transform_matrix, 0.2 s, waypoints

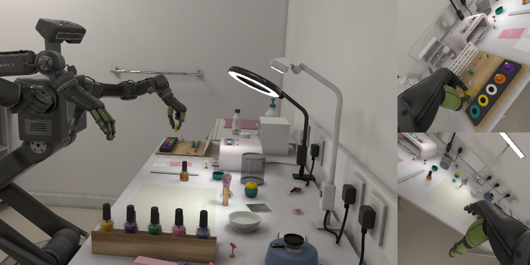R 342 -477 204, 0 0 -100, 100 0 0, 96, tips 15 -12 123, 21 106 124, 4 106 125, -13 107 122, -28 104 102. L 479 251 91, 1 2 -100, -94 33 0, 2, tips 15 -34 124, 18 -59 126, 6 -44 64, -10 -41 57, -21 -41 52. Base. Camera 742 -1560 455, -9 97 -21, 100 9 3
right matrix: 0.000 1.000 -0.001 0.342 1.000 0.000 0.002 -0.477 0.002 -0.001 -1.000 0.204; gripper: 0.096; thumb: 0.015 -0.012 0.123; index: 0.021 0.106 0.124; middle: 0.004 0.106 0.125; ring: -0.013 0.107 0.122; little: -0.028 0.104 0.102
left matrix: -0.333 -0.943 0.006 0.479 -0.943 0.333 0.017 0.251 -0.018 0.000 -1.000 0.091; gripper: 0.002; thumb: 0.015 -0.034 0.124; index: 0.018 -0.059 0.126; middle: 0.006 -0.044 0.064; ring: -0.010 -0.041 0.057; little: -0.021 -0.041 0.052
base: 0.000 0.000 0.000

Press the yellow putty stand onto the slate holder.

right matrix: 0.000 1.000 0.000 0.342 1.000 0.000 0.001 -0.477 0.001 0.000 -1.000 0.204
left matrix: -0.335 -0.942 -0.002 0.457 -0.942 0.335 0.015 0.240 -0.013 0.007 -1.000 0.076; gripper: 0.000; thumb: 0.018 -0.052 0.118; index: 0.019 -0.041 0.119; middle: 0.006 -0.045 0.063; little: -0.021 -0.041 0.051
